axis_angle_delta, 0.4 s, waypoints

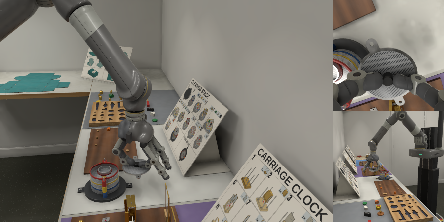R 544 -214 96, 1 0 -100, 66 -75 1, 13, tips 0 -21 157, 30 100 174, 0 16 159, -30 108 170. Base. Camera 188 -901 613, 52 76 -38, 83 -56 2

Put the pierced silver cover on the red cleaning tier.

position: -7.9 5.3 1.5; rotation: 0.58 0.80 0.15 0.8; gripper: 0.0; thumb: 0.0 0.3 -0.2; index: 0.0 -0.6 0.2; middle: 0.0 -0.6 -0.3; ring: 0.0 0.1 0.0
base: 0.0 0.0 0.0
